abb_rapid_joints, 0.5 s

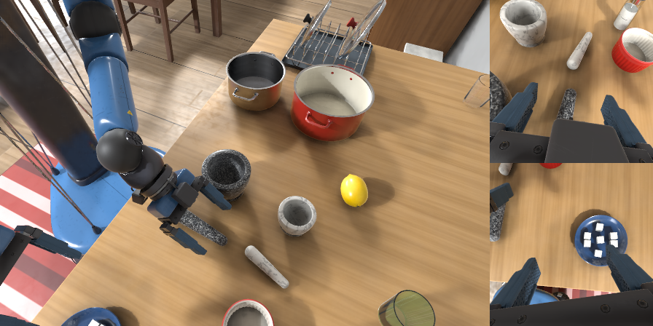R joints 13 12 104 17 -95 147, 573 -260 900, 40 21 -89, 43 -90 -2, 94. L joints -32 26 62 -38 -57 57, 668 -16 820, 71 16 -68, 22 -98 0, 94. Torso joints 665. Camera 851 -164 1360, -34 47 -81, 79 61 2
T_ROB_R: MoveAbsJ [12.9,12.3,104.4,17.5,-95.3,146.7], vmax, fine, tool0;
T_ROB_R: g_MoveTo 94.0;
T_ROB_L: MoveAbsJ [-31.9,25.7,61.5,-37.8,-56.6,57.1], vmax, fine, tool0;
T_ROB_L: g_MoveTo 94.0;
Set_torso [665.5];

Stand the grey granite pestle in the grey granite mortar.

T_ROB_R: MoveAbsJ [12.9,12.3,104.3,17.5,-95.2,146.7], vmax, fine, tool0;
T_ROB_L: MoveAbsJ [-30.7,30.6,46.5,-42.3,-48.0,64.1], vmax, fine, tool0;
T_ROB_L: g_MoveTo 62.0;
